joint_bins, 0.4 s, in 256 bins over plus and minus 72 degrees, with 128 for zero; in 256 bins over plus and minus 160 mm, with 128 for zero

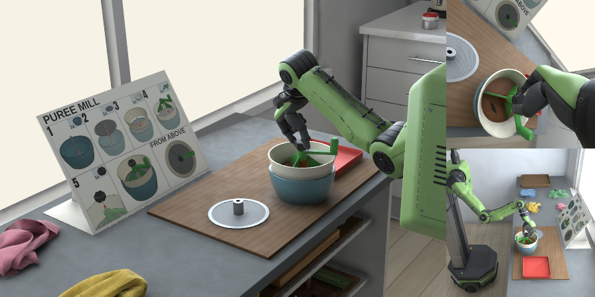R joints 41 25 79 -99 -1, 586 -414 148, -32 -24 -92, 91 -34 -24, 15, tips 17 26 124, 15 67 125, 7 44 64, -10 42 56. Torso joints 689. Base. Camera -189 808 764, 59 -70 -40, -78 -62 -5

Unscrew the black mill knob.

115 127 146 140 86 0 128 128 128 128 128 128 128 128 128 128 129 128 128 128 128 128
